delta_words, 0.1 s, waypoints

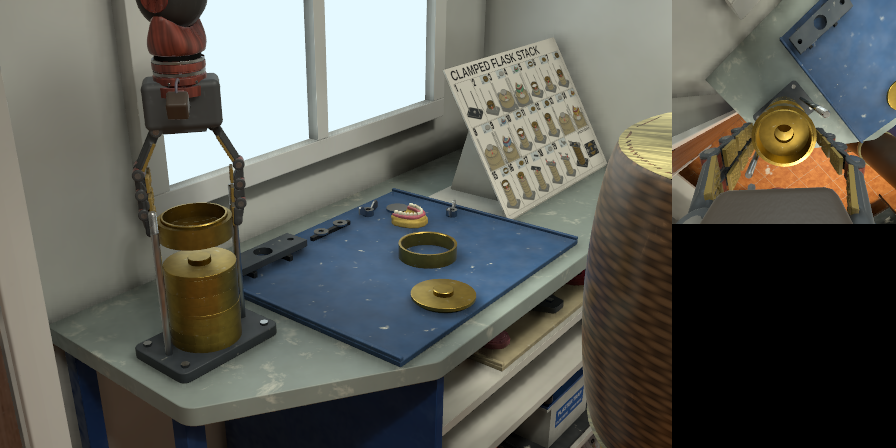R -192 378 946, 0 100 0, 99 0 17, 95. Base. Camera 568, -1 38 92, 100 3 0

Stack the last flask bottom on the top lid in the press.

R right 1 down 13 away 1 ccw 1 close 9 B500500500
